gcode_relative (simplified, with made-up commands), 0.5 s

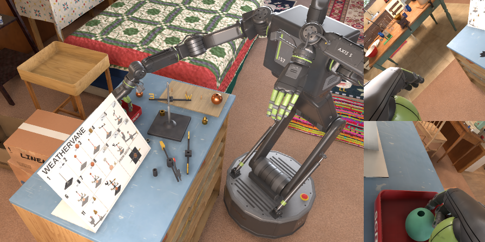R 655 -460 34, 1 2 -100, 98 -22 1, 48, tips 15 3 125, 15 89 125, 6 43 71, -10 40 61, -22 40 56. L 383 179 390, 0 0 -100, -95 -31 0, 96, tips 15 12 123, 21 -106 124, 4 -106 125, -13 -107 122, -28 -104 102. Base. Camera 1077 639 1059, -42 -59 -69, -81 58 -1

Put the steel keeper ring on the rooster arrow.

T1 G91 G1 X-1.2 Y8.8 Z56.5 A0.4 B-0.3 C-1.5 S47.2
T1 M100 (middle) 0.0 0.5 1.2
T1 M100 (ring) 0.5 0.1 2.4
T1 M100 (little) 0.2 -1.1 4.4
